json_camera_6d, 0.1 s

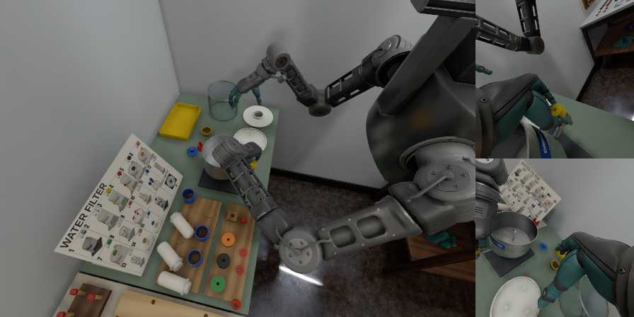R 36 -225 891, -3 57 82, -99 12 -12, 96, tips 15 -12 123, 21 106 124, 4 106 125, -13 107 122. L 63 18 887, 6 48 87, -73 62 -29, 14, tips 16 -27 124, 15 -67 125, 7 -44 63, -10 -42 56. Base. Camera 1638, 3 -57 -82
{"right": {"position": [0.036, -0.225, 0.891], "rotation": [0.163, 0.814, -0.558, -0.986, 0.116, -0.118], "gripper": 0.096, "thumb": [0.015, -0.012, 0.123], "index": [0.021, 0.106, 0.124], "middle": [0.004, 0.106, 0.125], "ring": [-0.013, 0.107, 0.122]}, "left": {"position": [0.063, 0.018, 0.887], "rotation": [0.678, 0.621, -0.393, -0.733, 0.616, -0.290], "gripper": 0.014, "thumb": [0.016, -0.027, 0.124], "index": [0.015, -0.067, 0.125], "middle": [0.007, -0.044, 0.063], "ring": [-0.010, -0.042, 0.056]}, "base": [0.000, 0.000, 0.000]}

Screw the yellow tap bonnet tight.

{"right": {"position": [0.036, -0.225, 0.891], "rotation": [0.163, 0.813, -0.558, -0.986, 0.117, -0.118], "gripper": 0.096, "thumb": [0.015, -0.012, 0.123], "index": [0.021, 0.106, 0.124], "middle": [0.004, 0.106, 0.125], "ring": [-0.013, 0.107, 0.122]}, "left": {"position": [0.064, 0.015, 0.886], "rotation": [0.567, 0.691, -0.449, -0.820, 0.527, -0.224], "gripper": 0.000, "thumb": [0.016, -0.038, 0.121], "index": [0.016, -0.056, 0.122], "middle": [0.007, -0.044, 0.063], "ring": [-0.010, -0.041, 0.057]}, "base": [0.000, 0.000, 0.000]}
